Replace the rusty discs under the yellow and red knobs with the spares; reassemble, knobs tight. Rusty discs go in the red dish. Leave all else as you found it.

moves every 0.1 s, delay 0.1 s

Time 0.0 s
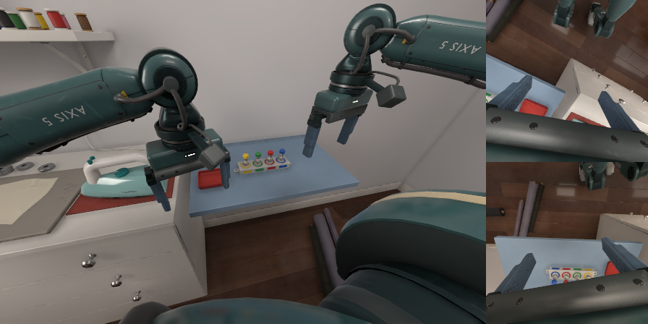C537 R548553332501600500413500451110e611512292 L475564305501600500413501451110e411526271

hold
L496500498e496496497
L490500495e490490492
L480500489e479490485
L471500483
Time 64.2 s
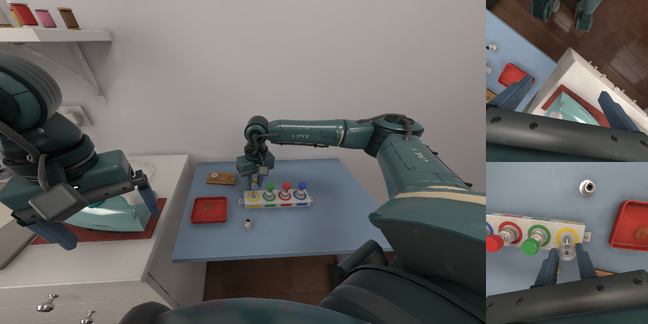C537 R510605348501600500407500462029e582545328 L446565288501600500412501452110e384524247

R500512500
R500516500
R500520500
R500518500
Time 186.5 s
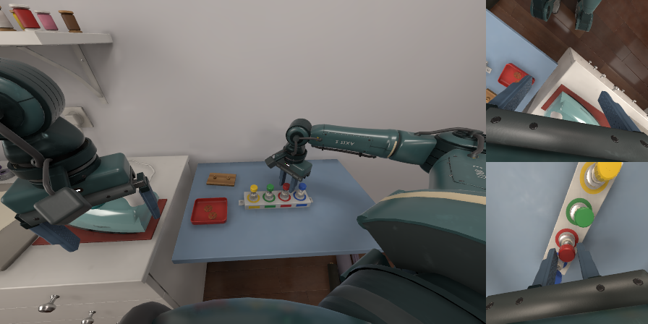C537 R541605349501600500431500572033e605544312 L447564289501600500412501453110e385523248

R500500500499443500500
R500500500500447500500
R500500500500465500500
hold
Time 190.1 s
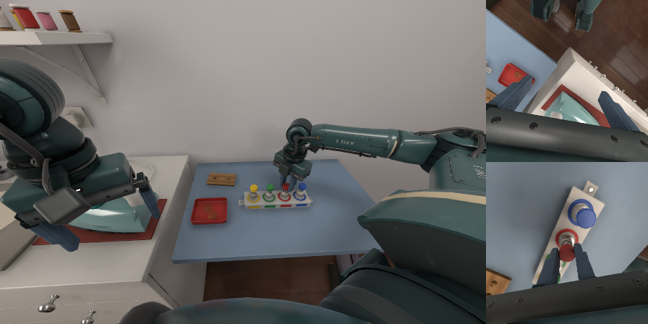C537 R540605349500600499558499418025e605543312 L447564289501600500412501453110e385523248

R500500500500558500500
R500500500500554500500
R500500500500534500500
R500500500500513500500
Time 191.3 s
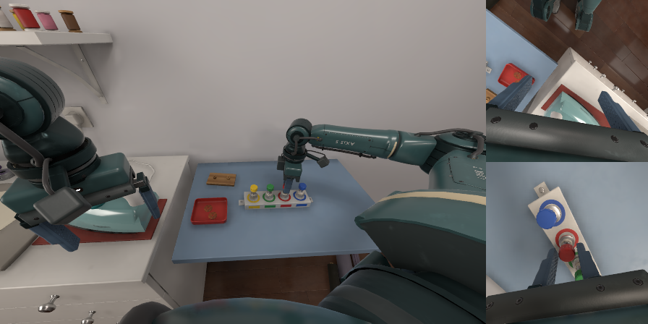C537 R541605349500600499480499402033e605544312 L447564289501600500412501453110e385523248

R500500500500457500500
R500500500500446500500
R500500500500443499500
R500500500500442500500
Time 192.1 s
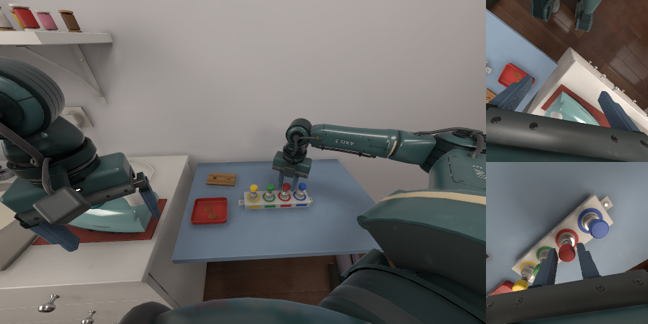C537 R540605349500600499594499467033e605544312 L447564289501600500412501453110e385523248

R500500500500443500500
R500500500500443500500e501497500
R500500500500443500500
R500500500500443500500
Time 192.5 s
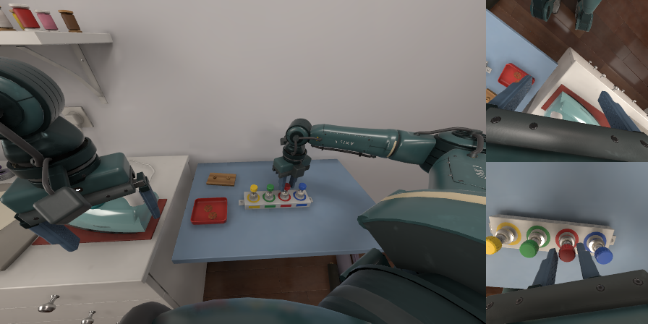C537 R541605349501600499589500546033e605543312 L447564289501600500412501453110e385522248

R500500500500442500500
R500500500500443500500
R500500500500443500500
R500500500500443500500
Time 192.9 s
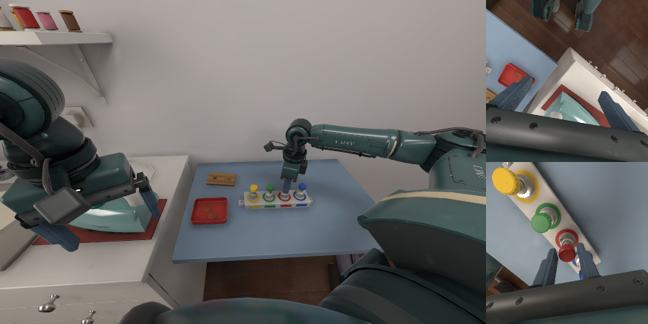C537 R541605349501600500526500597033e605543312 L447564289501600500412501453110e385523248

R500500500500443500500
R500500500500443500500e501497500
R500500500500443499500
R500500501500442500500
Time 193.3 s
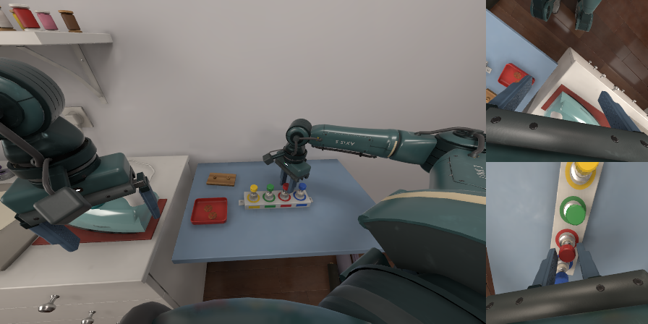C537 R541605349500600500447500585033e605543312 L447564289501600500412501453110e385523248

R500500500500442500500
R500500500500443500500
R500500500500447500500
R500500500500466500500
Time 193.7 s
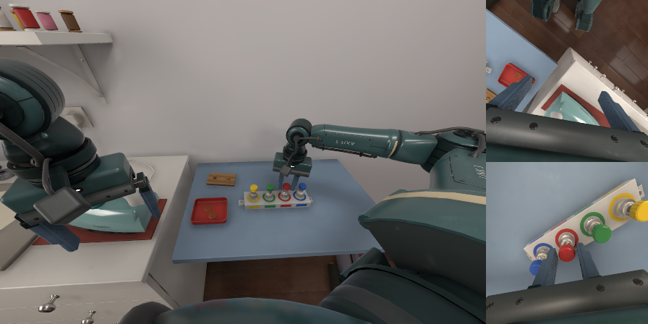C537 R540605349500600500402500519033e605543312 L447564289501600500412501453110e385523248

R500500500500487500500
hold
R500500500500500499485
hold
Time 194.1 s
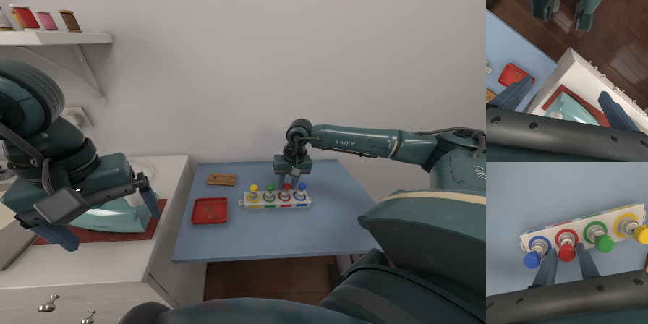C537 R541605349500600500400500498033e605543312 L447564289501600500412501453110e385523248

R500500500500500500500
hold
R500500500500504500500
R500500500500523500500
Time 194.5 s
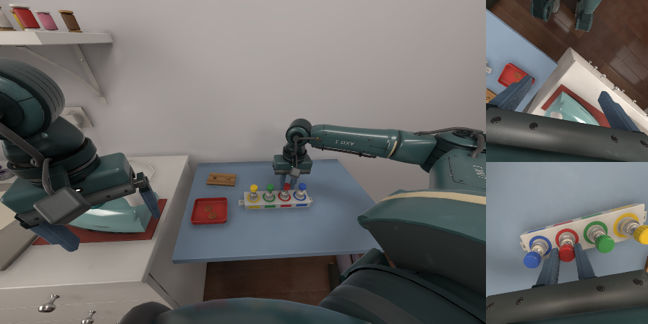C537 R541605349501600500400501499025e605543312 L447564289501600500412501453110e385523248

R500500500500544501490
R500500500500555501500e501497500
R500500500500557500500
R500500500500557501500
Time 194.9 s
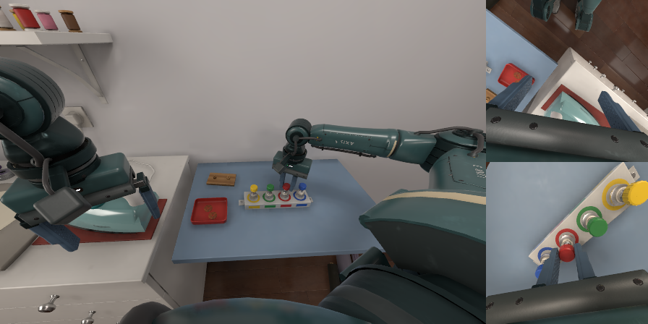C537 R541605349501600499418501557025e605543312 L447564289501600500412501453110e385523248

R500500500501557501500
R500500500501557500500
R500500500501557500500
R500500500501557500500
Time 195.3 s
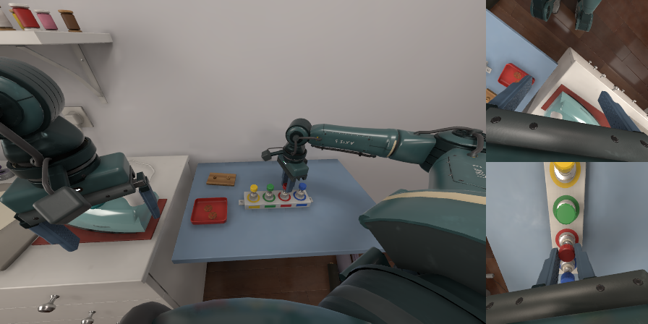C537 R541605349501600499485501599025e605543312 L447564289501600500412501453110e385522248

R500500500501557500500
R500500500501557500500e501497500
R500500500501557500500
R500500500501558499500
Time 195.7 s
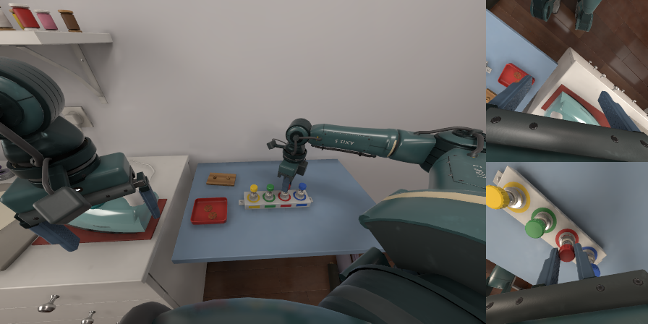C537 R541605349500600499562501578025e605543312 L447564289501600500412501453110e385522248

R500500500501558499500
R500500500501557499500
R500500500501557499500
R500500500500557499500
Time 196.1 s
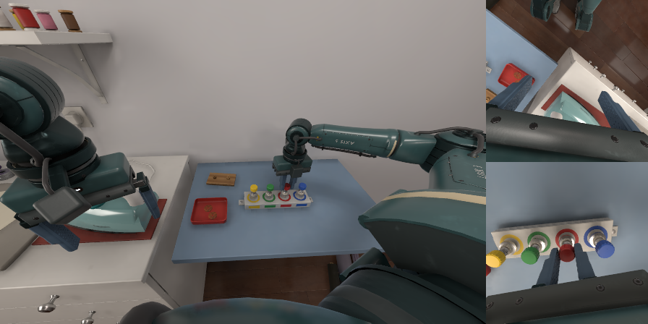C537 R540605349500600499600500507025e605543312 L447564289501600500412501453110e385522248

R500500500500557499500
R500500500500557499500
R500500500500557499500e500497501
R500500500500557499500
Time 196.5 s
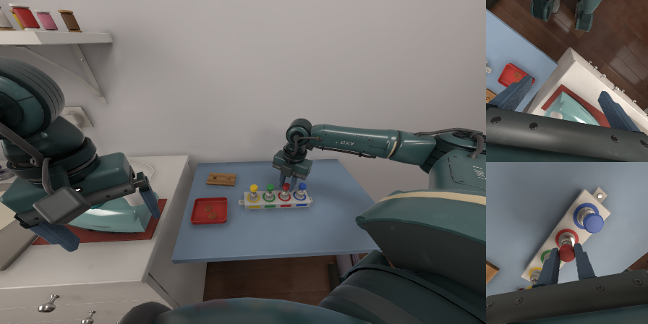C537 R540605349500600499573499432025e605544312 L447564289501600500412501453110e385522248

R500500500500558500500
R500500500500558500500
R500500500500554500500
R500500500500534500500
